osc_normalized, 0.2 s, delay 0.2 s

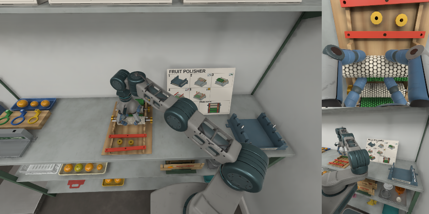R 506 299 111, 0 0 -100, 73 69 0, 59, tips 0 -39 156, 39 0 156, 0 39 156, -39 0 156. Base. Camera 20 160 719, 68 -4 -73, -5 -100 0

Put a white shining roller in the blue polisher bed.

[-0.001, -0.358, 0.066, 0.000, 0.000, 0.000, 0.46, 0.000, 0.000, 0.000, 0.000, 0.000, 0.000, 0.000, 0.000, 0.000, 0.000, 0.000, 0.000, 0.000, 0.000, 0.000]
